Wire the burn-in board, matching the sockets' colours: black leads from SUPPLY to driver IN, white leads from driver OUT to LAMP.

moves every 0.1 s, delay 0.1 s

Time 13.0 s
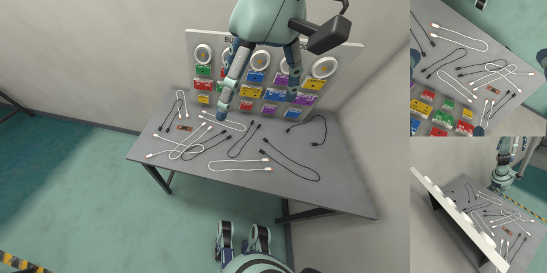C554 R520541309500600499401500517142t500418647i571541647m429541647e556506234 E510554

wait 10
B505498498
B516492492
B530485485
B541479481
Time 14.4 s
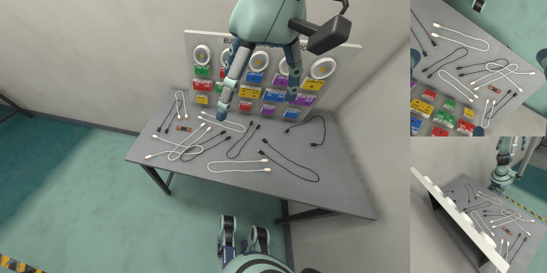C553 R520540309501600500401501517142t500418647i571541647m429541647e557506236 E510554

B544478480
B538481482
B526487487
hold
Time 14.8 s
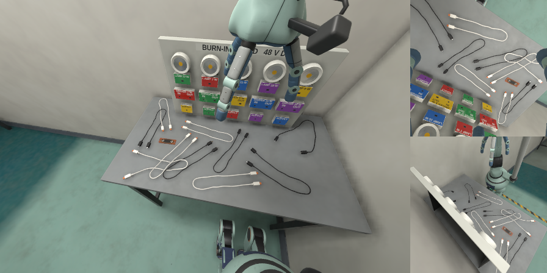C554 R520541308500600499401500517142t500418647i571541647m429541647e557506235 E510554

hold
hold
hold
hold
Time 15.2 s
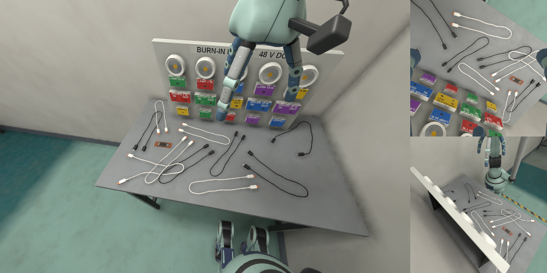C553 R520541309500600499401500517142t500418647i571541647m429541647e557506235 E510554

hold
hold
hold
R500505501e500505501
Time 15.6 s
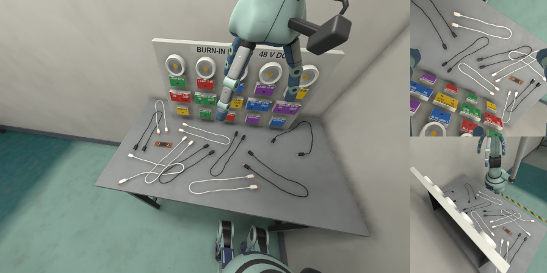C554 R520541309500600499401500517142t500418647i571541647m429541647e556506235 E510554

R500513501e501513501
R500521500e502519501
R500526500e503521501
R500525501e503522501
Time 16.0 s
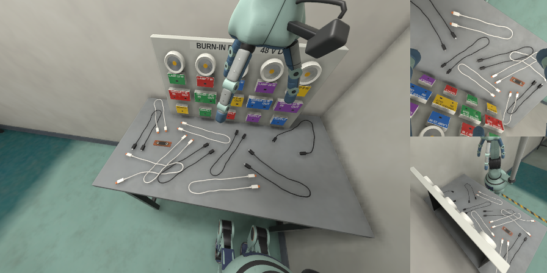C554 R520542308500600499401500517142t500418647i571541647m429541647e557506234 E510554

R500522501e503522502
R500519500e504522502
R501515499e504522503
R501508498e503518504
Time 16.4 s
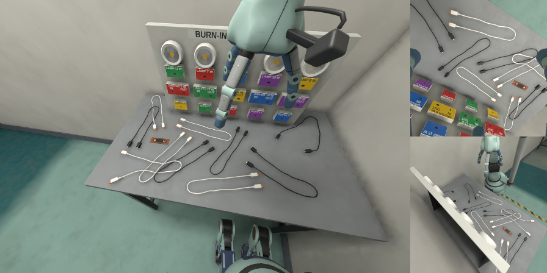C554 R519542306500600499401500517142t500418647i571541647m429541647e558506232 E510554

hold
R499499500
hold
R500501500
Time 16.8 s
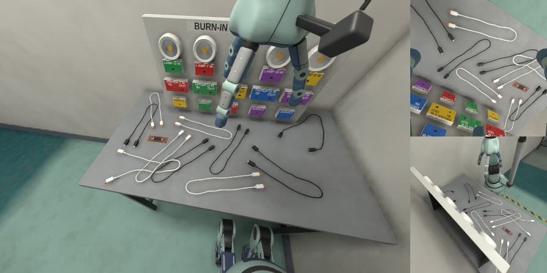C554 R519539304500600500401500517142t500418647i571541647m429541647e559506232 E510554

Rt500502500i498499500m502499500
R501501500t500512500i490494500m510494500
R502503500i490494500m510494500
R504505501t500510499i491495499m509495499
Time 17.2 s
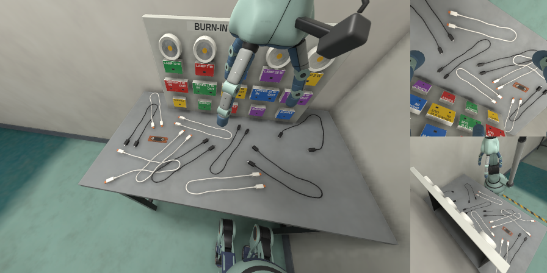C554 R519540304500600499401500517132t500426647i564537647m436537647e559506232 E510554

R506507502t500507499i491495499m509495499
R508509502500503499500t500505500i490495500m510495500
R510512502500507498500t500505500i489494500m511494500
R511513503499513497500t500506500i489494500m511494500
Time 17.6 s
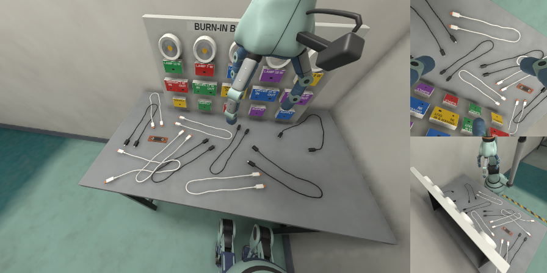C554 R522543304501600499402501519110t500435646i554531646m446531646e559506230 E510554

R511513503499520496500t500508500i490494500m510494500
R511514504498524495500t500509500i490494500m510494500
R511514503497526495500t500509500i490494500m510494500
R512514504496527495500t500509500i490494500m510494500
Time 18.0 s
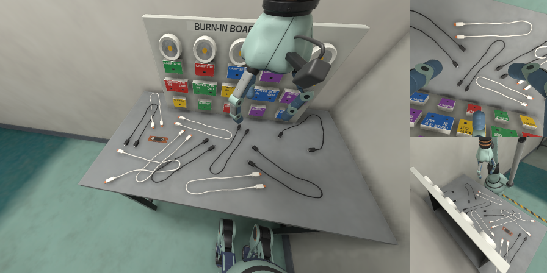C554 R527549306507600495413508549082t500445646i540523647m460523647e558505230 E510554

R512513504496526495500t500508500i490494500m510494500
R512513504496526495500t500512500i490494500m510494500
R512514503496527496500t500512500i490494500m510494500
R512514503495527496500t500512500i490494500m510494500
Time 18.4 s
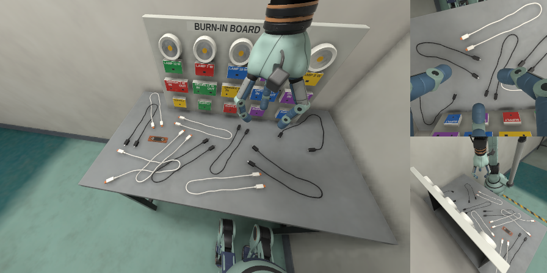C554 R533555307510598486440517578055t500458647i528516647m472516647e556506234 E510554

R512514504494526497500t500512500i496497500m505497500
R512514504494526498500t500512500i495497500m505497500
R512514504494527498500t500509500i499499500m501499500
R512513503494526499500t500506497i488493495m512493495
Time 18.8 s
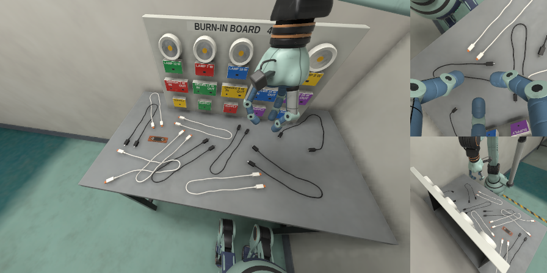C554 R538560308507597475472526593035t500471647i521512647m479512647e554507239 E510554

R512514504494526500500t500504500i498499500m501499500
R513514504494527500500t500508498i490495496m510495496
R513514503494527500500t500498502i504502502m496503502
R513513503494526501500t500499501
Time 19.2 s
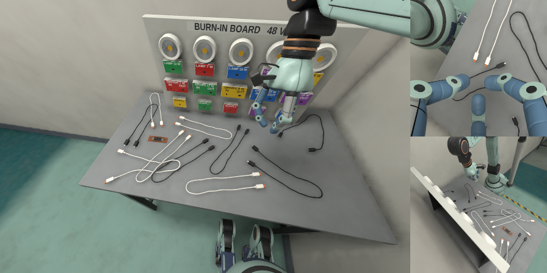C554 R543567309494593465516536592017t500481645i513508644m487508644e554508244 E510554

R514514503495526502500m494503502
R514514503495526503500
R513514502495526503500
R513514503495527503500
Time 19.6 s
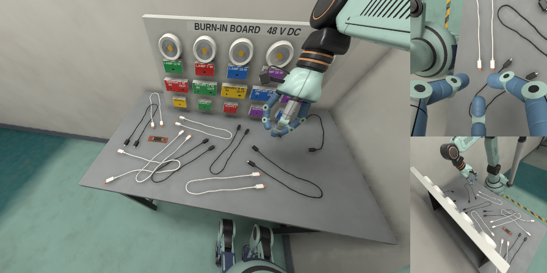C554 R549573311475590463549545575026t500478646i518510646m482511646e555509247 E510554

R513514503496527504500
R513514502497526505500
R513514501497526505500
R512514502497526505500
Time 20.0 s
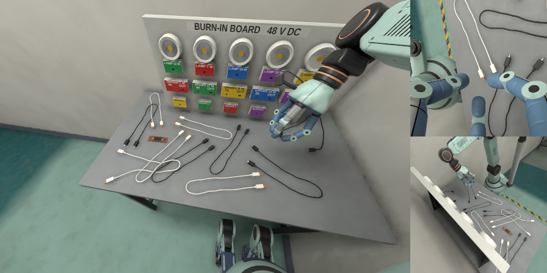C554 R554579312456585471571553547027t500478646i518510646m481511646e558510247 E510554

R512515502498526505500
R512515502498526505500
R511515501499526506500
R509516501500527506500
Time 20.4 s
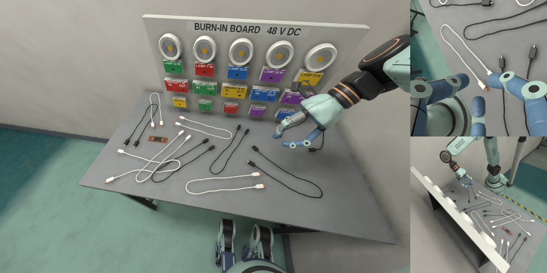C554 R558585313442581486578559518027t500478646i518510646m481511646e559509246 E510554

R509517501500527506500
R508517501501526506500
R506517502502526505500
R504517501502527505500
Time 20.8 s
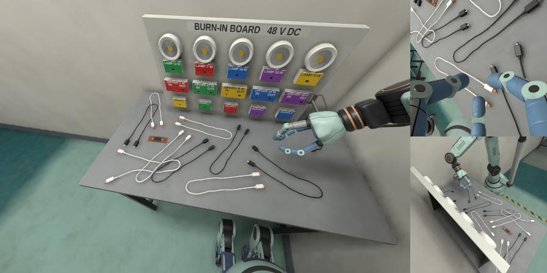C554 R562593315434574515572568483027t500478646i518510647m481511646e558508242 E510554

R504518501502527505500
R503518501503526505500
R501517501504524505500
R500515501503519503500
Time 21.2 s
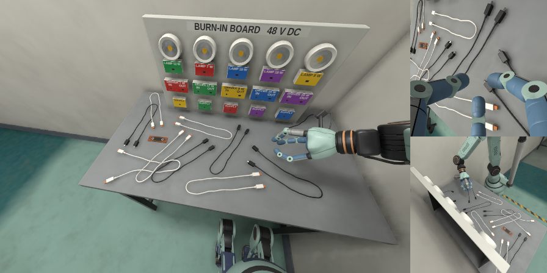C554 R564600316439568540556573462027t500478646i518510647m481511646e555507237 E510554

R499513501502513502500
R499509501501507501500
R500505501
R500502501
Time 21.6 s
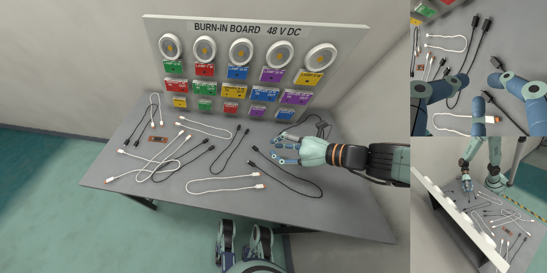C554 R564605317447564555544577453027t500478646i518510647m481511646e553506235 E510554

R500501500
hold
hold
R500503501
R499507503
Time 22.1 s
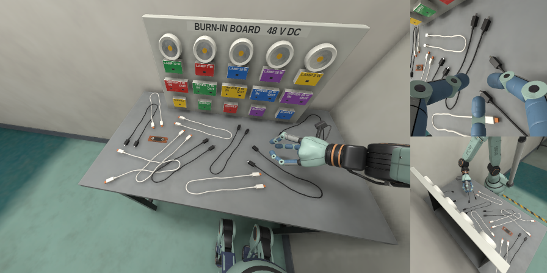C554 R564606317447565555544576453027t500478646i518510647m481511646e553506235 E510554

R499514506
R500519509501500500500
R500522510501499500500
R500521509
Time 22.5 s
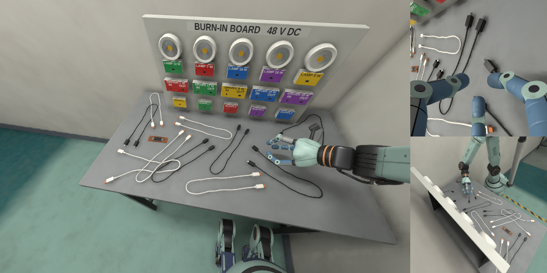C554 R564611319447564555545577454027t500478646i518510647m481511646e557507240 E510554

R500515507500499500500
R500509504
R500504502
hold
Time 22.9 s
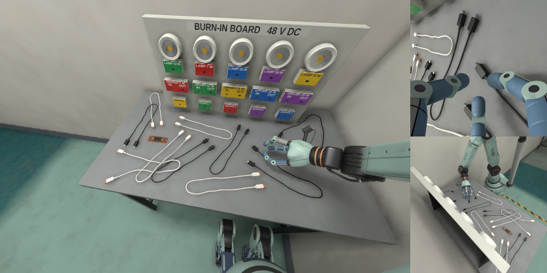C554 R563618322446564554545577455027t500478646i518510647m481511646e562510247 E510554

R500500500
hold
R499500500
R498501502
R496502504
R492504508
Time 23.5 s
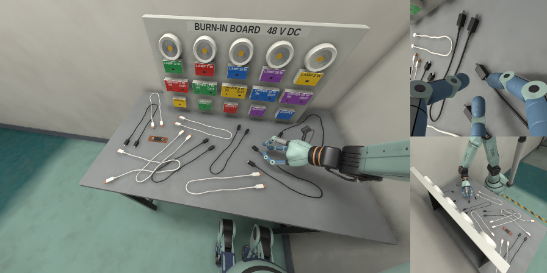C554 R563619323446564554545577455027t500478646i518510647m481511646e562510247 E510554

R488507511
R487509512
R488510511
R492509508
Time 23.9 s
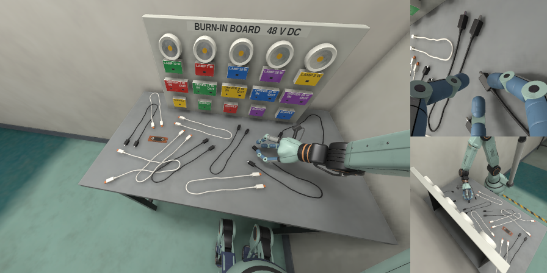C554 R558622327446564554545577454027t500478646i518510647m481511646e562511250 E510554

R496507504
hold
R500501500500501499500
hold
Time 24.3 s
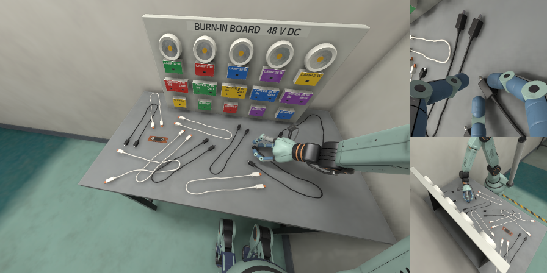C554 R556625329446564554546576454027t500478646i518510647m481511646e563512253 E510554

hold
hold
R500500500500500501500
R500501500
R500502500
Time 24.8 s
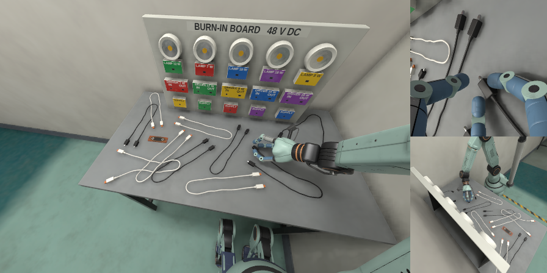C554 R556625329447565554546576454027t500478646i518510647m481511646e563512253 E510554

R500503500
R500503500
R500503500
R500503500
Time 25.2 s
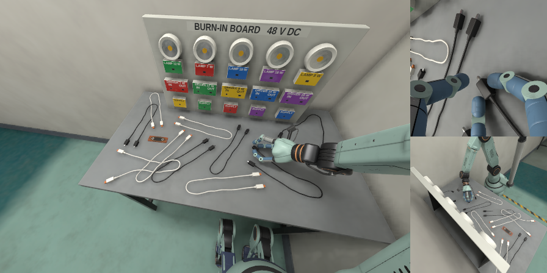C554 R556626329446564554545577454027t500478646i518510647m481511646e564513254 E510554

R500503500
R500503500
R500503500
R500500500i500501500
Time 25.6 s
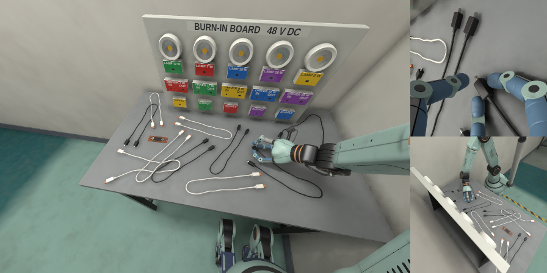C554 R556627329446564554545577454026t500478646i518510646m481509646e564513255 E510554

Rm500503501
hold
hold
Rm500503501
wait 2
R500502501501500500500m499503501
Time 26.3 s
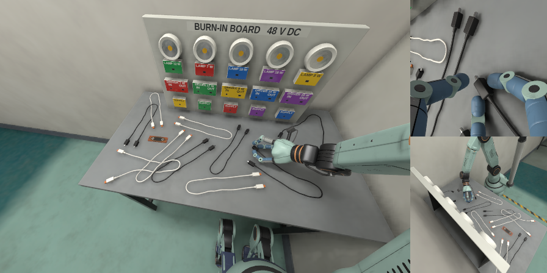C554 R556627329446564554545577454026t500478646i518510646m482510646e564513254 E510554

R500503501
R500503501
R499503501m499505502
Ri501502501
Rm499506502
Ri500502501m501504501
R499503502500499500500t500504498i495499498m505500498
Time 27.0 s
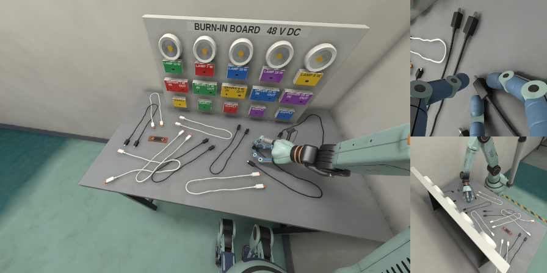C554 R556627329446564555545577455025t500478646i518509646m482508646e564513255 E510554

R498504503t500508497i491496496m510497496
Rt500511496i487494494m514494494
R499503501t500505498i493497497m508497497
R500503500t500503498i491497496m509497496
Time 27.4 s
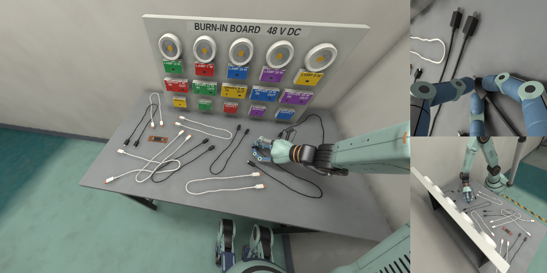C554 R556628330446564554545577455010t500488643i513505644m488504644e565514256 E510554

R500503500t500502499i490498496
Rm510499495
Ri490499496
hold
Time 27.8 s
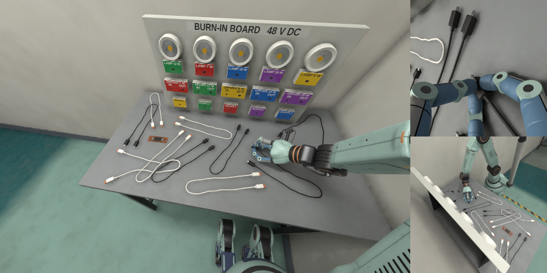C554 R556629330446564554545577455008t500489642i513503643m488502643e565514257 E510554

hold
Rm509500496
R500498500
R500493500
R500488500m509499496
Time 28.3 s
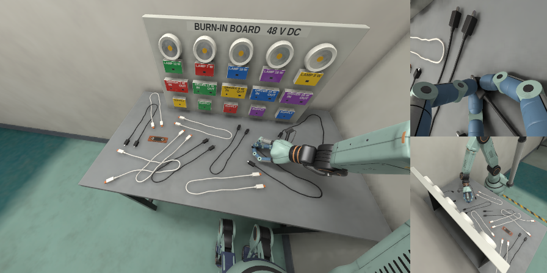C554 R556628329446564554545577455008t500489642i513503643m488502643e565514256 E510554

R500487500
R500491500
hold
hold
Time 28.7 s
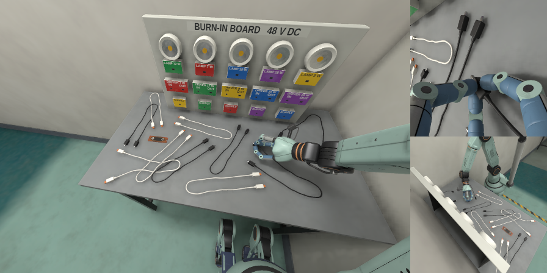C554 R556624329446564554545577455008t500490642i513503643m488502643e563512253 E510554

hold
R500496500t500504498i485496492m514496493
R499491500501500499500t500505497i484496491m515496492
R498483502504500498500
R497476504505500497500i484496491m515496492
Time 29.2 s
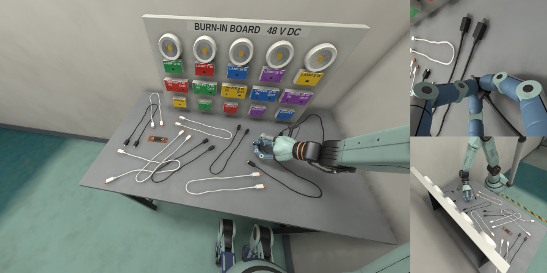C554 R556622330446564555546577455007t500491641i513503643m488502643e562511251 E510554

R493470511504501495500
R488468519502504493500
R483472527497512493500
R479478531494520494500
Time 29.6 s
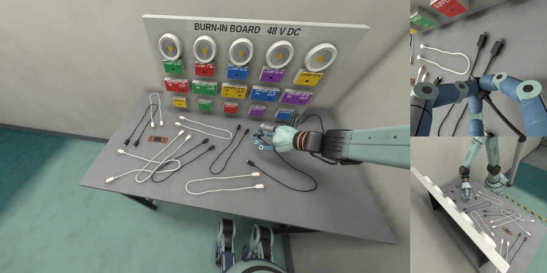C554 R553610335452565560551576458007t500491641i513503643m488502643e556508241 E510554

R477485528495523497500
R476491522498522499500
R474496516499522501500m516496491
R466500506502524504500t500503499
